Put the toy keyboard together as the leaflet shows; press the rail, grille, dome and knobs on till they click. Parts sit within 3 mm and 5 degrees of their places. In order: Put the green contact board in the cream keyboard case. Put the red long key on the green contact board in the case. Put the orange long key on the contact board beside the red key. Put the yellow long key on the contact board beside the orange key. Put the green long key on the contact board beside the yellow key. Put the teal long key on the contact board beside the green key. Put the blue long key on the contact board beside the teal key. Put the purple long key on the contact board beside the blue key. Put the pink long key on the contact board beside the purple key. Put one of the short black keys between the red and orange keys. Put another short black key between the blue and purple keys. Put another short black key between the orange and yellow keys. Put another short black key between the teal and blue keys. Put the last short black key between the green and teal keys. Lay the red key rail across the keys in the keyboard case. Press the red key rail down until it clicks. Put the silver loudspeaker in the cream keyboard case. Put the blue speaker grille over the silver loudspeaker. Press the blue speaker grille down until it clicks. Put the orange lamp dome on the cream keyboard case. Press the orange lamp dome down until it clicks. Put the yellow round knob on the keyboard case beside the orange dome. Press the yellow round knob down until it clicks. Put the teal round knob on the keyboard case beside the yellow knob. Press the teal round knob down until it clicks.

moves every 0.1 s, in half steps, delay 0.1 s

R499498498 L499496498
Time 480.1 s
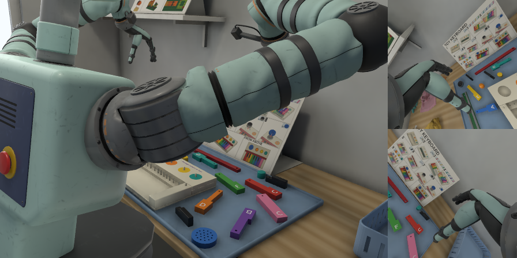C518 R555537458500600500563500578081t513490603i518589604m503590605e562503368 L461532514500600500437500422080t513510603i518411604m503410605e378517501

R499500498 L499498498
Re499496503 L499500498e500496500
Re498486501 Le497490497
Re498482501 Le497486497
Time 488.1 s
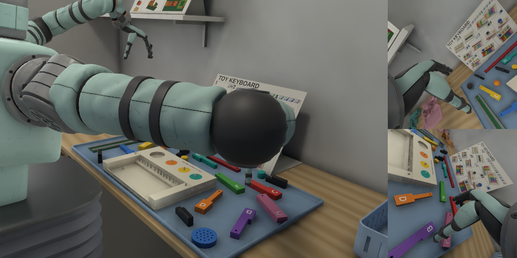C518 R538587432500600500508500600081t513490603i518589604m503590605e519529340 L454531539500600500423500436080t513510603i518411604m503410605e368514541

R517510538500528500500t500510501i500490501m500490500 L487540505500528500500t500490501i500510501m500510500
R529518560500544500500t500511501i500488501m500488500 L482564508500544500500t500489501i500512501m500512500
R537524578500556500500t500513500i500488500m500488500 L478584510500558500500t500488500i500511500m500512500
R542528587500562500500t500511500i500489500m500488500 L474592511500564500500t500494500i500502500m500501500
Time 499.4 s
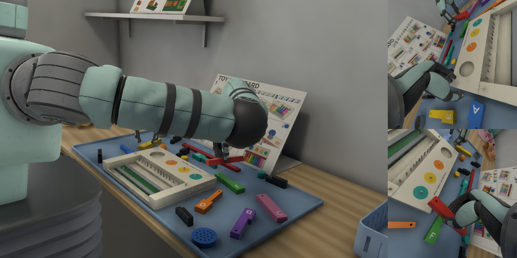C518 R525595472515595473457531585017t513525604i517554605m503554605e525543393 L464599515499600501400499502032t513483605i517438605m503438605e371563535

R440494510491426492500 L501498601499546498500t500501500e513488506
R440494510494426494500 L498506594502544499500e528498503
R440496510496426495500 L498518581502540499500
R442496509499426496500 L500528549502526499500
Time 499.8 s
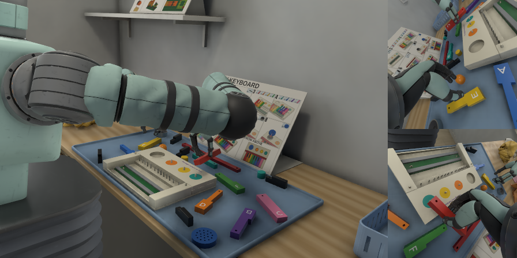C518 R513594475534592481420539546017t513525604i517554605m503554605e522543403 L465600538500600500407500536032t512483605i517438605m503438605e372559537

R443496507499424498500 L499532517
R445496506501426502500 L500518500
R445498506499426503500 L499504496
R446498508499426503500
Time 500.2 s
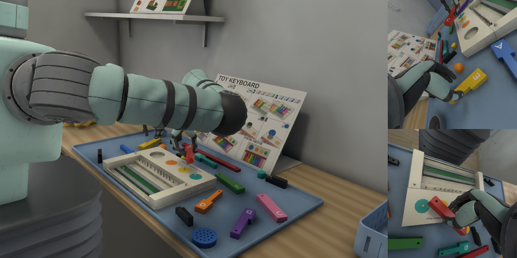C518 R501594478541591502409541495017t513525604i517554605m503554605e519544410 L465606545500600500411500546032t513483604i517438605m503438605e376561536

R446498510498426505500
R446500510496426508500
R446500510494426508500
R448500509492426509500
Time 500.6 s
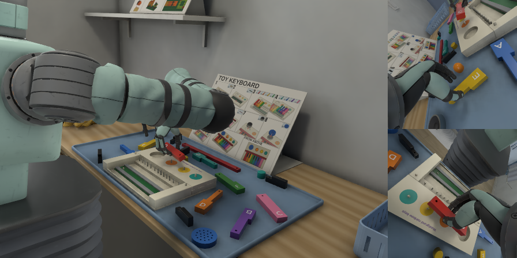C518 R488594482530593522425537445017t513525604i517554605m503554605e513545419 L465606545500600500411500546032t513483604i517438605m503438605e376562536

R448500509490426508500e457504548
R449500511487428506500e450502553
R448502514485428505500e447484556
R446502514484426503500e443466562
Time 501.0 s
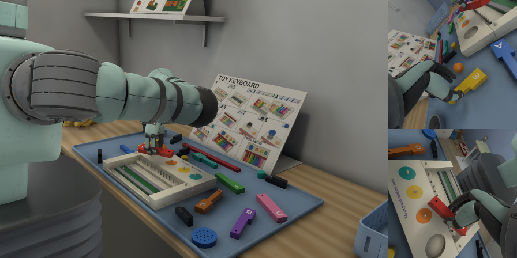C518 R476595485510596525465527410017t513525604i517554605m503554605e504546429 L465606545500600500411500546032t513483604i517438605m503438605e376561536

R446502514482428502500e435464558
R448502514480428498500e428466554
R448502514484428495500
R447504512485430493500
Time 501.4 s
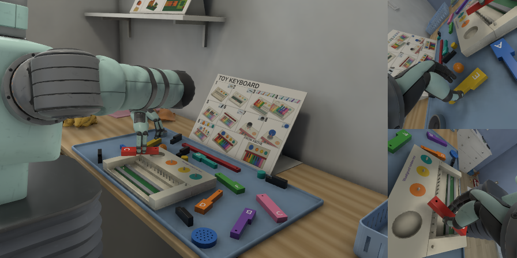C518 R464597488498599512520513403017t513525604i517554605m503554605e490538442 L465606545500600500411500546032t513483604i517438605m503438605e376561536

R451508510485436493500
R464518506490456495500
R480526503497476497500
R494518500499490498500
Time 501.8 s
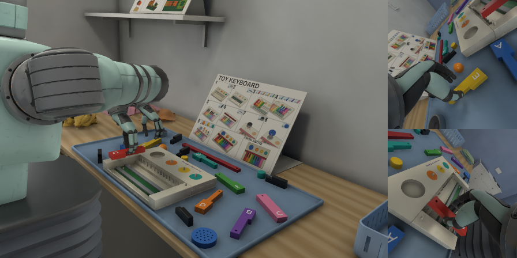C518 R454600491499600500561501421017t513525604i517554605m503554605e475539449 L464606545500600500411500546032t513483604i517438605m503438605e376562536

hold
R499496496502500499500
R499496496
hold
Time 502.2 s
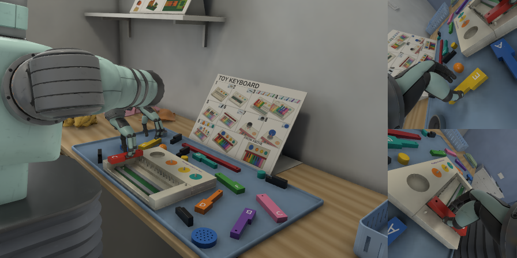C518 R453602491500600500565500424017t513525604i517554605m503554605e473541449 L465606545500600500411500546032t513483604i517438605m503438605e376562536

hold
hold
R501496496 L501496496
R502496495 L502494495
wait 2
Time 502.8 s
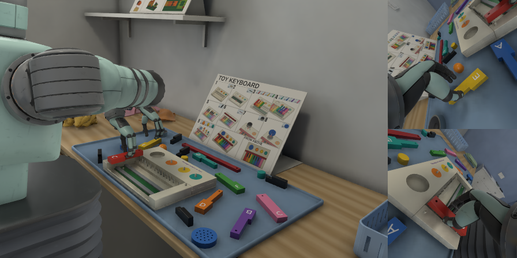C518 R453602491500600500565500424017t513525604i517554605m503554605e474541449 L465606545500600500411500546032t513483604i517438605m503438605e376561536

R499498496
hold
R499498496500498500500
R501498496497496499500
R502500495497496499500
R502500495500496500500
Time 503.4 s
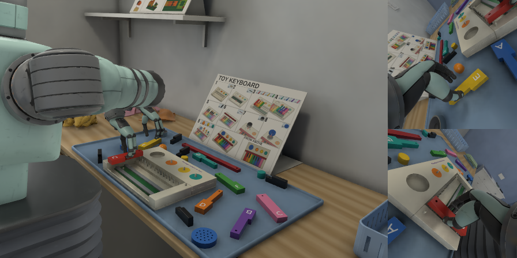C518 R453603491501600499566499425017t513525604i517554605m503554605e474541449 L465606544500600500411500546032t513483604i517438605m503438605e376561536

R501502496500496500500e496496501
R501504496e493496504
R499504498e494502502
R499506498
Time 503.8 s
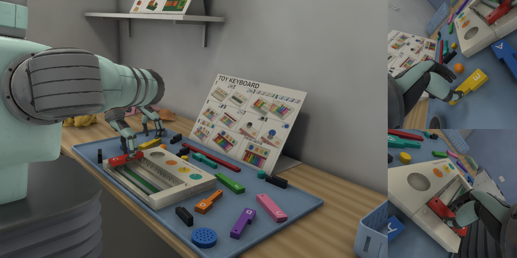C518 R454604490501600498568498426017t513525604i517554605m503554605e474540449 L465606544500600500411500546032t513483604i517438605m503438605e376561536

R501504497t500514496i500490497
hold
hold
R499500498
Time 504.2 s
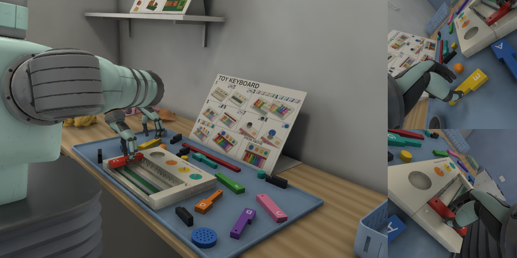C518 R454605490501600498568498426017t513525604i518554605m503554605e473541449 L465606544500600500411500546032t513483604i517438605m503438605e376562536

R497500499499504498500t500511497i500493498m500496499
R499500498t500503499i500497499m500498499
Rt500499500i500501500m500501500
R499500498t500498500i500501500
